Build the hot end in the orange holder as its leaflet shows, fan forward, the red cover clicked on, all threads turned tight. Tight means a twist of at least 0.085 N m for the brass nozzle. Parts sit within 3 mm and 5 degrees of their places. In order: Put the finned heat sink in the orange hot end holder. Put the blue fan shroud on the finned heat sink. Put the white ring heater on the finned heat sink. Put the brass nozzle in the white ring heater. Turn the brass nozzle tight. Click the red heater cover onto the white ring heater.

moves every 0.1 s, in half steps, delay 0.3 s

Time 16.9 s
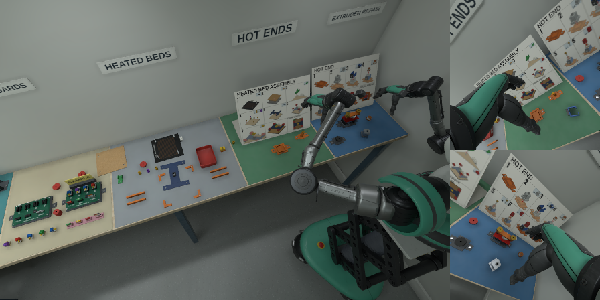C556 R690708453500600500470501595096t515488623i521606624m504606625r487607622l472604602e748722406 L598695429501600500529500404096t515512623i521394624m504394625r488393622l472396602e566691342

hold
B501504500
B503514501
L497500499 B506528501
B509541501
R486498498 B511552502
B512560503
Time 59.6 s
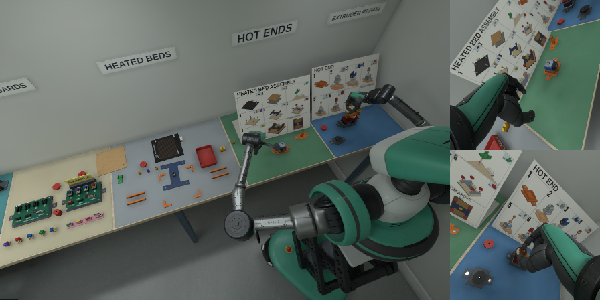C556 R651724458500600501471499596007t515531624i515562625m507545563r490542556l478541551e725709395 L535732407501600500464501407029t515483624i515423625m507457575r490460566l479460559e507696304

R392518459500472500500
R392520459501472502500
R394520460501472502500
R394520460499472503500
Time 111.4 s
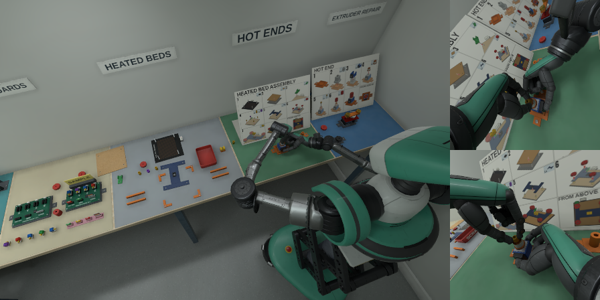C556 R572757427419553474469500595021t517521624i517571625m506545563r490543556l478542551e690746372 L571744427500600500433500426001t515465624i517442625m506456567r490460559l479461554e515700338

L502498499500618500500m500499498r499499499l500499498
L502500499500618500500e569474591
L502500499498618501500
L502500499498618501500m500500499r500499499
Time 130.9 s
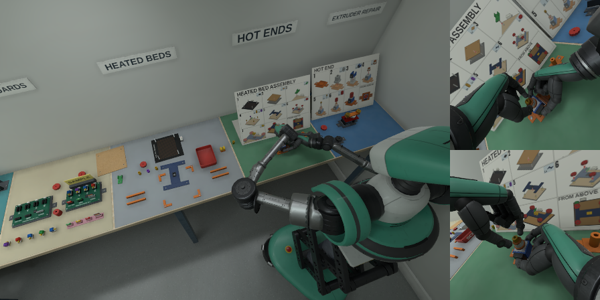C556 R572757427419552474469500595021t517522624i517571625m506545563r490543556l478542551e690746372 L571744427501600501497501400010t515471624i515436625m506456574r490460566l479461560e515702336

Lt500496500i500504500
Lt500496500i500504500
Lt500496500i500505500
Lt500496500i500505500
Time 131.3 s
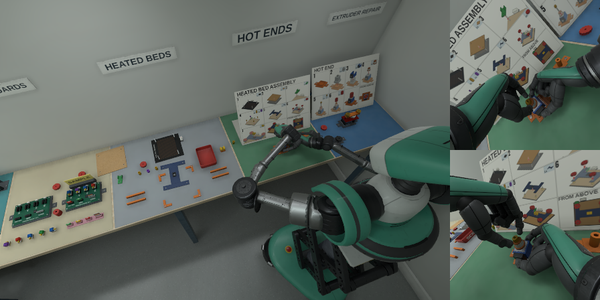C556 R572757427419552474469500595021t517522624i517571625m506545563r490543556l478542551e690746372 L571744427500600501499501400007t515469624i516438625m507456574r490460566l479461560e515703337

Lt500501500i501505500
Lt500496498i501505498
Lt501488496i502511495m500500497r500500497l500500498
Lt502481494i503517493l501500497
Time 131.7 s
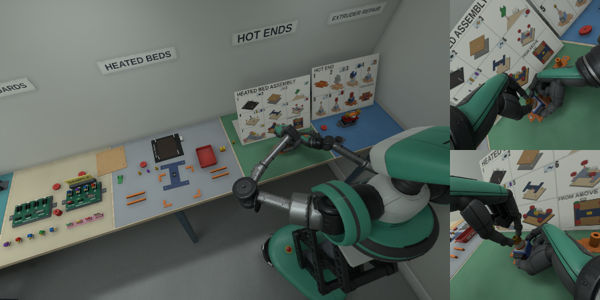C556 R572757427419552474469500595021t517522624i517571625m506545563r490543556l478542551e690746372 L571744427500600501499501400003t515467625i516441626m507456574r490460566l479461560e515702337

Lt502482494m500500497r500500497
Lm500500497r500500497l501499497
Li502517493m500500497r500500497
L501500502500510500500m500500497r500500497l500500498
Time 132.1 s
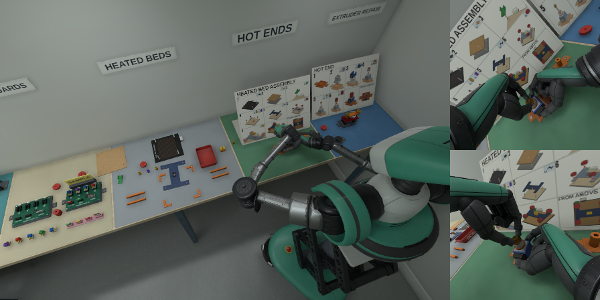C556 R572757427419552474469500595021t517522624i517571625m506545563r490543556l478542551e690746372 L571744427500600501499501400001t515466624i516442625m507456572r490460563l479461557e515703337

L501500502498544501500t501486495i502514494m500500497r500500497l500500498e488482490
L498500501497580499500m500500497l500500498
L496500502499600498500m500500497r500499497l500499498
L499498503499604498500t500485495i503515494m500500497l500499498
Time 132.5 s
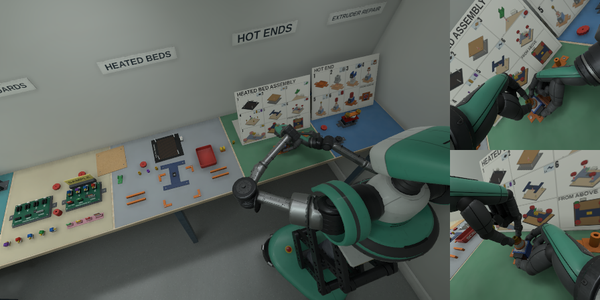C556 R572757427419552474469500595021t517522624i517571625m506545563r490543556l478542551e690746372 L571744427500600500487500401001t515466624i516443625m507456568r491460560l479460554e514701336

L502498504500604500500t497484494i503517493m500500497
L504498503500606500500m500499498r499499499l500499499
L501500502501606497500t494485494l500499499
L501498502501596497500t495489497i502512496
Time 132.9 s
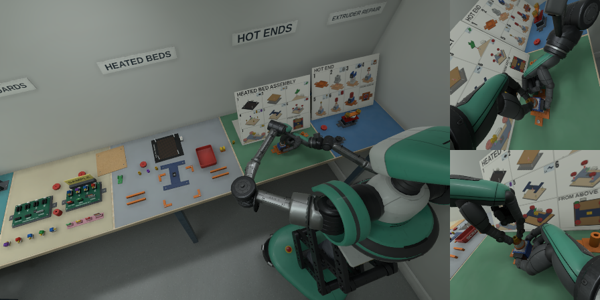C556 R572757427419553474469500595021t517522624i517571625m506545563r490543556l478542551e690746372 L571744428500600499426499433001t521465624i516442625m507456564r491459557l479459552e515699338

L501498502500562500500t498497499i501503499m500501500r501500500
Lt499502500i500499500m500501501l500501501
Lt499502500i500498500
L498500501500500500500t498503500i500497500
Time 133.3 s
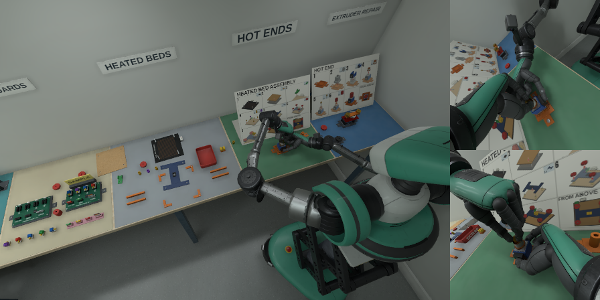C556 R572757427419552474469500595021t517522624i517571625m506545563r490543556l478542551e690746372 L571744428501600500401501489000t522464624i516443625m507455563r490458556l478458551e522701349

Lt498502500i499497500
Lt498503500i499497500
Lt499502500
Lt499502500i500498500m500500501r500501502l501500501
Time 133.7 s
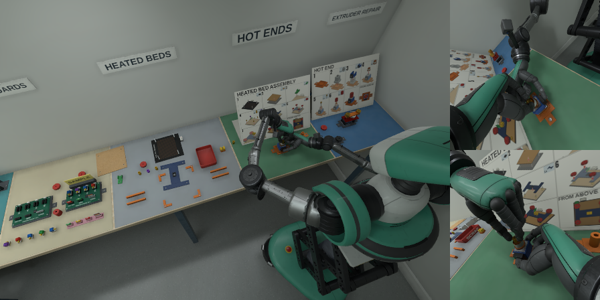C556 R572757427419553474469500595021t517522624i517571625m506545563r490543556l478542551e690746372 L571743428501600501400501491004t522467624i516440625m507456564r491459557l478459552e522701350

Lt497502500i500498500m500500502r500502503l500500503
Lt496502501m500501507r499501506l500501503
Lt496502501i500498501r499500504
Lm499500504r499500503l501502503
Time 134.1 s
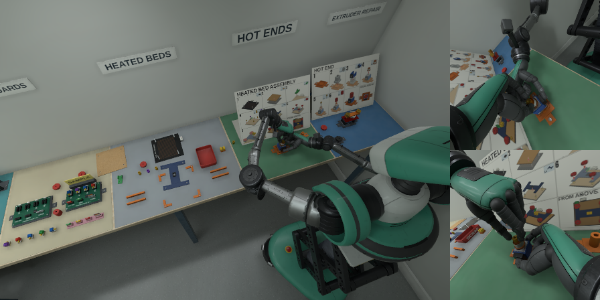C556 R572757427419552474469500595021t517522624i517571625m506545563r490543556l478542551e690746372 L571744428501600500400501491008t520469624i515437625m507456564r491459558l478459553e522701350

L501500502500490500500t498499500i500499500m499499505r500500504l501501505
L500500500500456500500i500502500m500500502r500500502l500500502
L499500498501418502500m500500502r500500502l500500502e459492442
L498500496500400500500m500500501r500500501
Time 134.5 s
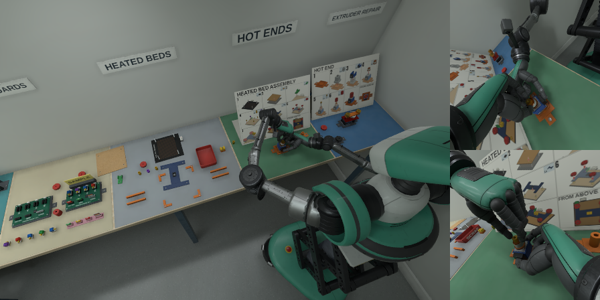C556 R572757427419552474469500595021t517522624i517571625m506545563r490543556l478542551e690746372 L571744428501600500400501490011t516472625i515435626m506457571r490460563l479461556e522701350

L499498498502396499500
L500500500500396500500
L503500501500396500500
L501500502502396499500
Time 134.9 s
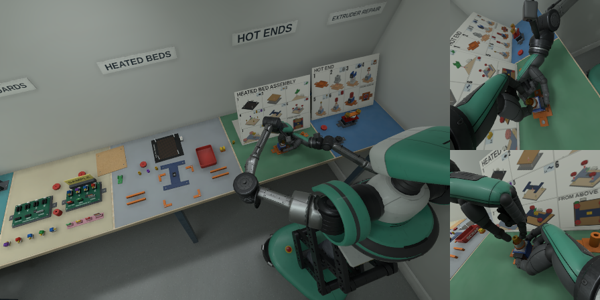C556 R572757427419553474469500595021t517522624i517571625m506545563r490543556l478542551e690746372 L571744427500600500427500432009t515470624i516436626m506457574r490460566l479461559e515699338

L500500500502404499500
L500500500502440499500
L499500503500476500500
hold
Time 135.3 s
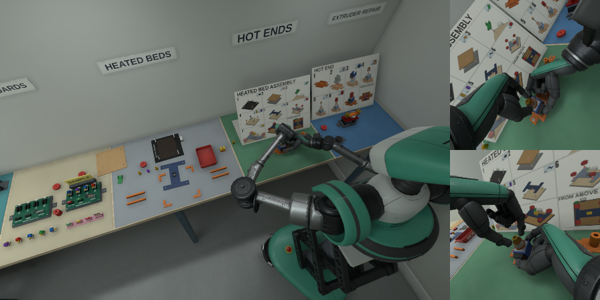C556 R572757427419552474469500595021t517522624i517571625m506545563r490543556l478542551e690746372 L571744427500600500488500401009t515470624i516436626m506457574r490460566l479461559e514700336

Lt500497500i500505500
L500500500500500500500t500495500i500506500
Li501507500
Lt500495500i501507500
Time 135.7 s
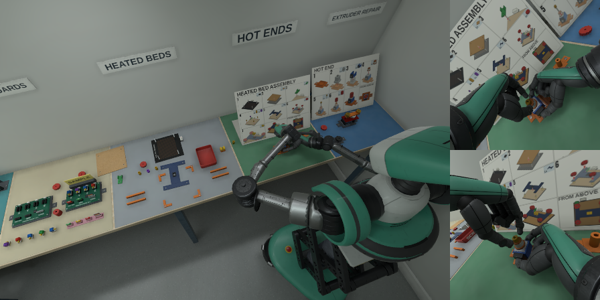C556 R572757427419552474469500595021t517522624i517571625m506545563r490543556l478542551e690746372 L571744427501600500499500400008t515470624i516437626m506457574r490460566l479461559e515701337

Lt500497499i501505498
Lt501490496i502512495m500500498r500499498l500499499
Lt502483494i503518492m500500497r500500497l501500497
Lt502481493i503519492m500500497l501499497
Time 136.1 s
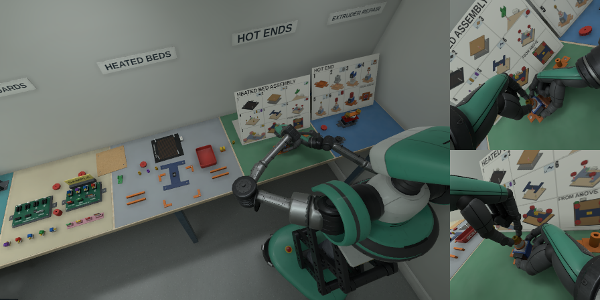C556 R572757427419552474469500595021t517522624i517571625m506545563r490543556l478542551e690746372 L571744427501600501499501400003t515467625i516442627m506457574r490460566l479461559e515701337

Lm500500497r500500497
Lm500500497r500500497l501500498
L500500500500510500500m500500497l500500498
L498500501498544501500m500500497r500500497l500500498
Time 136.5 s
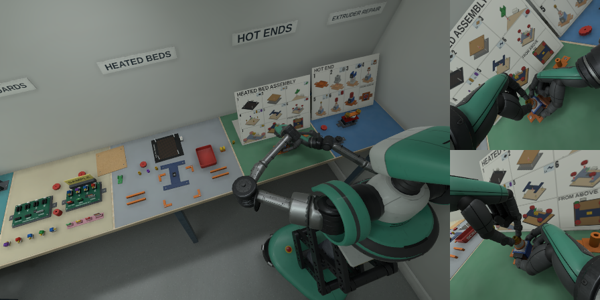C556 R572757427419552474469500595021t517522624i517571625m506545563r490543556l478542551e690746372 L571744427501600500499500400001t515466624i516443625m506456571r490460563l479460556e515701337

L498500501498580501500
L496498502500598500500m500500497r500499497l500499498
L499498503499602498500
L499500503499602498500t497483494m500500497l500499498
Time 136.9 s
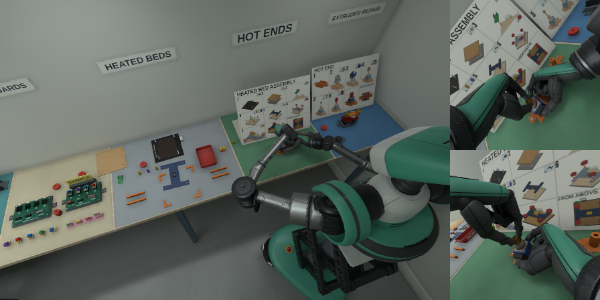C556 R572757427419552474469500595021t517522624i517571625m506545563r490543556l478542551e690746372 L571744427500600500471499404001t517466624i516443625m506456567r490460559l479460554e514700335

L501500502499604498500t494484494r499499499
L501500502499604498500
L503498501499598498500t493488496i502515494m500499499r500499499l500499499e541498567
L501498502502564499500t498496499i501505499m500499500r501500500l500499500
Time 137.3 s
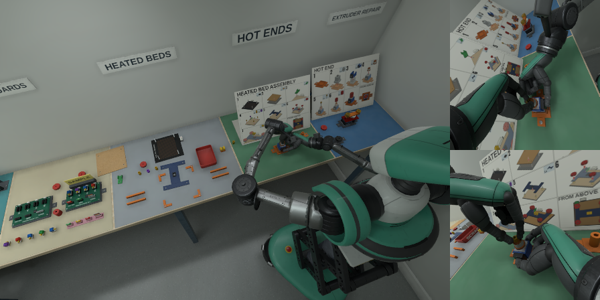C556 R572757427419552474469500595021t517522624i517571625m506545563r490543556l478542551e690746371 L571744428500600500421500439000t522464624i516443626m506456565r490459557l479459552e515699338

Rt500533489i504465485 L499498503502528499500t500501500i500499500m500500501l500500501
L499500503500506500500t500502500i500498500r500501501l500501501
Lt499503500i500497500
L499500503t499503500i500497500
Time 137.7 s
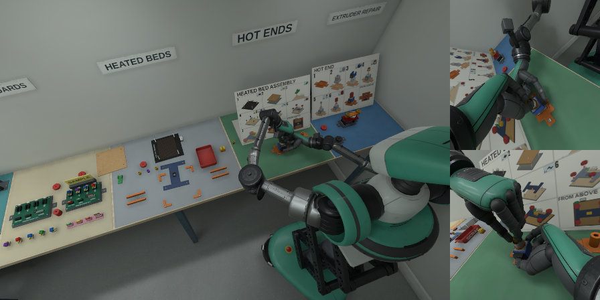C556 R572757427419552474469500595021t517522624i517571625m506545563r490543556l478542551e690746372 L571743428501600501400501491000t523464624i516443626m506455564r491459557l478458552e521700349

Lt498506500i499493500m500501501r500500501l501500501
Lt495506501m500500502r500500503l500500502
Lt494504501i499496500m500502504r500501503l501502503
Lt495500501m500500507l500501505
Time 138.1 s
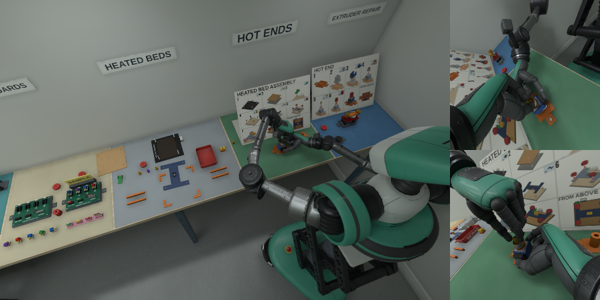C556 R572757427419552474469500595021t516521624i516570625m506545563r490543556l478542551e690746372 L571743428501600500400501491006t523469624i516439626m506456565r490459558l478459552e522700350

Lt497499500r499499504
Lt498499500m500499504r500500505l500500504
Lm500500502r500499503l500500502
Lm500500502r500500502
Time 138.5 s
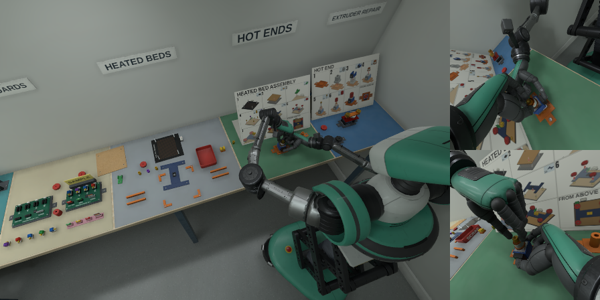C556 R572757427419552474469499595021t516521624i516570625m506545563r490543556l478542551e690746372 L571743428501600500400501491011t517472625i515435626m507457571r490460561l478461557e522700350

Lr500500501
L500500500500494500500t500498500i500502500l501500500
L499500498500460500500t500499500r500500501
L499500498501422502500
L498500496500400500500
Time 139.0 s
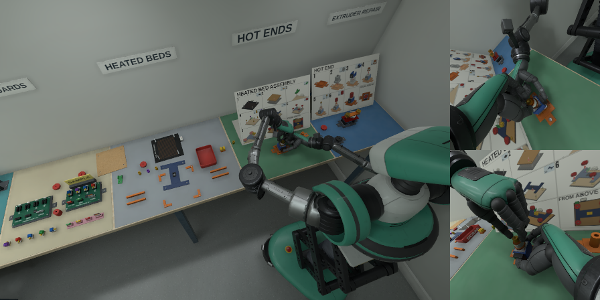C556 R572757427419552474469499595021t516521624i516570625m506545563r490543556l478542551e690746372 L571743428501600500401501489011t515471625i515435626m507457574r490460565l478461559e522700349

L499500498502396499500
L500500500502398499500
L503500501500400500500
L503500501499398498500e498496496
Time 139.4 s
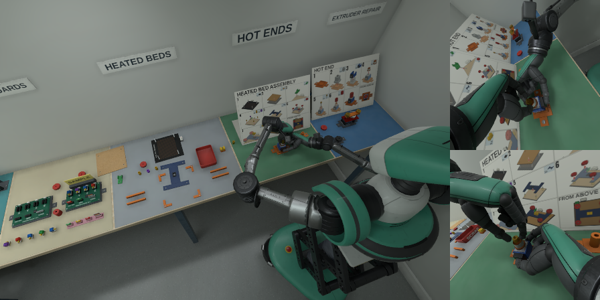C556 R572757427419552474469499595021t516521624i516570625m506545563r490543556l478542551e690746372 L570744427500600500425500434009t516470625i515436626m507457574r490460566l479461559e514699338

L500500500502400499500
L499496503503432501500
L501500502500470500500
hold
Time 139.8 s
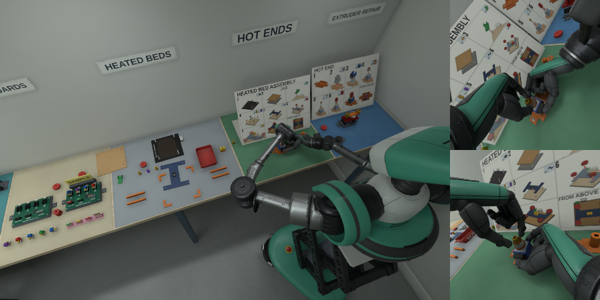C556 R572757427419552474469499595021t516521624i516570625m506545563r490543556l478542551e690746372 L571744427501600500486500401009t516470625i515436626m507457574r490460566l479461559e514698336

Lt499497500i500503500
Lt500495500i501506500
Lt500495500i501506500
Rt500534489 Lt500494500i501506500
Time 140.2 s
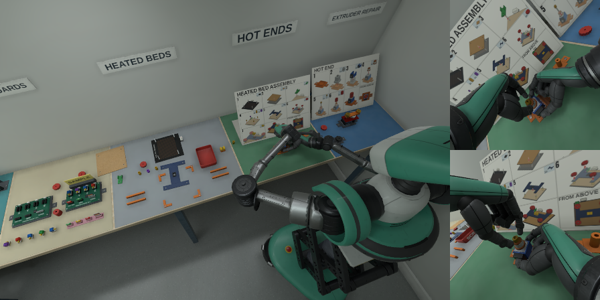C556 R572757427419552474469499595021t516521624i516570625m506545563r490543556l478542551e690746372 L571744427501600500499500400008t515470625i515437626m507457574r490460566l479461559e514699337

Lt500497499i500503499
Lt500490497i501510497m500500498r500500499l500500499
Lt502484494i503516493m500500497r500500497l500500497
Lt502481493i504519492m500500497
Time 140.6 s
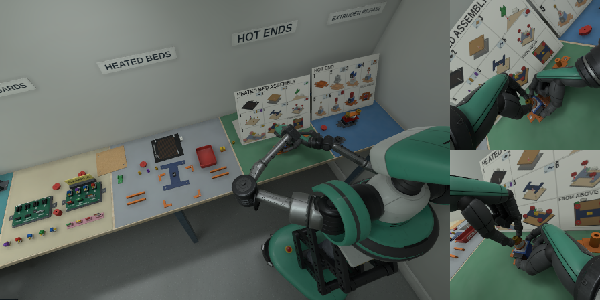C556 R572757427419552474469499595021t516521624i516570625m506545563r490543556l478542551e690746372 L571744427501600500499500400003t515467625i516441626m507457574r490460566l479461559e514699337

Li503518492m500500497r500500497
Lt502480493i502519493m500500497r500500497l501499498
L500498500500504500500t501486495i500513495m500500497l501499498
L498500501500536500500t501489497i502510497m500500497r500500497l501499498
L498500501500576500500i502511496m500500497r500500497l500500498
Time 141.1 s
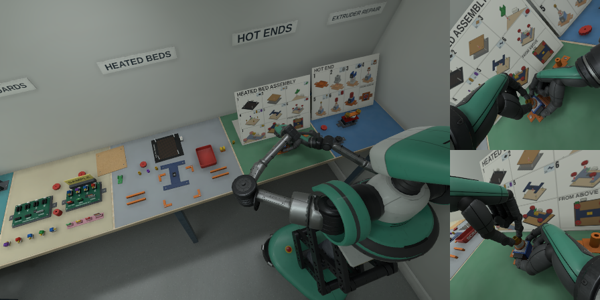C556 R572757427419552474469499595021t516521624i516570625m506545563r490543556l478542551e690746372 L571744427501600500499500400001t515465624i517443625m507457570r490460563l479461556e514699337

L496500502500596500500t501487496i502512496m500500497l500500498
L497500504500600500500t499485495i502515495m500500497r500499497l500500498
L500500504500602500500t498483494i503518493m500500497l500499498
L502500504499604498500t496482493i504520492m500499498
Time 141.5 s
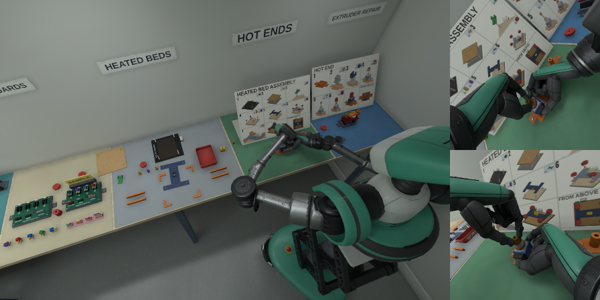C556 R572757427419552474469499595021t516521624i516570625m506545563r490543556l478542551e690746372 L571744427500600500466500406001t518465625i516442626m507456567r491460559l479460554e513697335

L501500502499606498500t494482493r499499499
L501500502499604498500t493485494i502517493m500499499
Rt498534489 L500498504501572497500t498495498i498507497
L501498506501534497500t503503501i497495501m500501501r501501500
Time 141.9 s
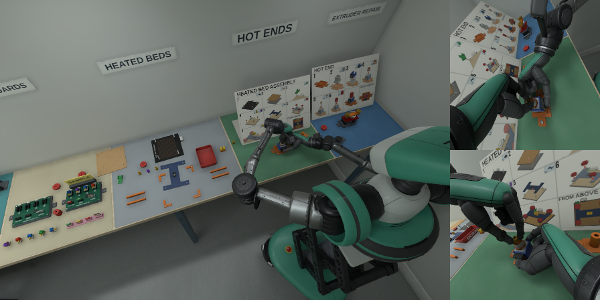C556 R572757427419552474469499595021t516521624i516570625m506545563r490543556l478542551e690746372 L571744428499600500418499443000t522464624i516443626m507456564r491459557l479459552e515698340

Rt496532489 Lt503504501i499494502m500501501
Lt501504501i499494501
Lt499503500i499497500
Lt498505500i499495499r500500501l500500501
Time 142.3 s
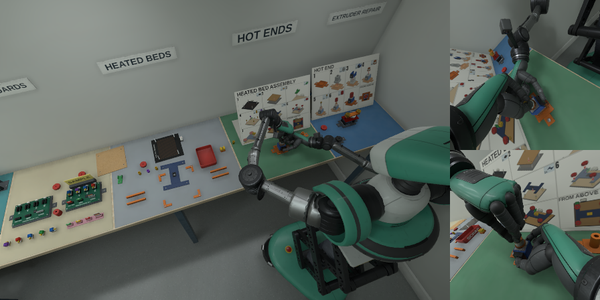C556 R572757427419552473469500595021t518523624i515572625m506545563r490543556l478542551e690746372 L571744427501600500400501490000t521462623i517446625m507455563r490459556l479459551e522700349

Lt495507500i499494500m500499504r499500504l500501501
Lt494506500m500501504r499501504l500502505
Lt495502500m500500503r499500506l500501503
Lm499502505r500500504l500501503
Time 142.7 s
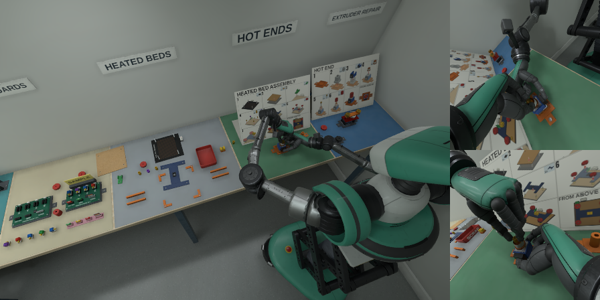C556 R572757427419552473469500595021t516522624i516571625m506545563r490543556l478542551e690746372 L571743428501600500400501491007t522469624i515438625m507456564r491459557l479459552e522699350

Lt498499500r500499503l500500502
Lr500500502
Lm500500502r500500502l500500502
Lm500499502r500500502
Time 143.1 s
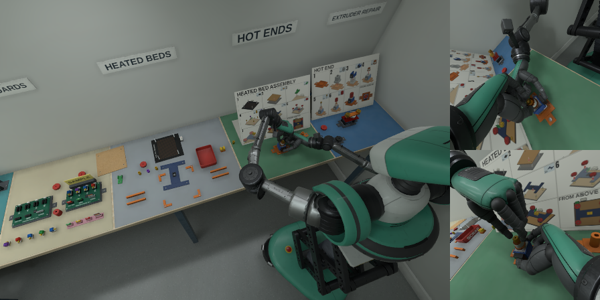C556 R572757427419552474469500595021t516522624i516571625m506545563r490543556l478542551e690746372 L571743428501600500400501491012t516472624i515434626m506457570r490460563l478460556e522700350

L500500500500496500500t500498500i500502500m500498503l501501503
L500502500501466502500t500496499i500506499l501500502e478492475
L497502499499428503500t500499500i500502500
L498500496500404500500
L499498498502398499500
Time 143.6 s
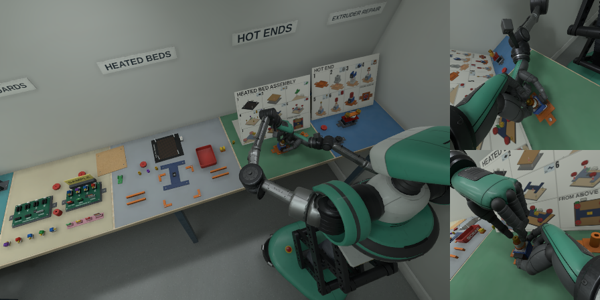C556 R572757427419552474469500595021t516522624i516571625m506545563r490543556l478542551e690746372 L571743428501600500401501488011t515471624i515435626m506457573r490460566l479461559e520699348

L502500499502398499500
L501500502502400499500
L503500501501398497500
L501500502502398499500
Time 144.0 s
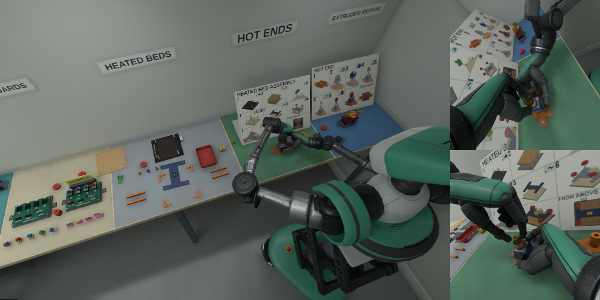C556 R572757427419552474469500595021t515522624i516571625m506545563r490543556l478542551e690746372 L570744427500600500423500436009t515471624i515436626m506456574r490459566l479461560e514697338

L501498502502424499500
L499498503500462500500
hold
Lt500499500i500503500
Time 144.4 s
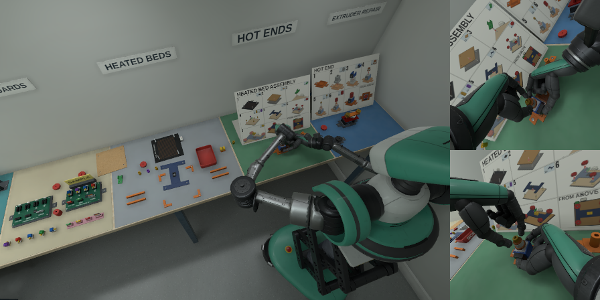C556 R572757427419552474469500595021t515522624i516571625m506545563r490543556l478542551e690746372 L571744427501600501490501400010t515471624i515436626m506456574r490459566l479461560e514698337

Lt500496500i501506500
Lt500495500i501507500
Lt500495500i501507500
Lt500495500i500504500
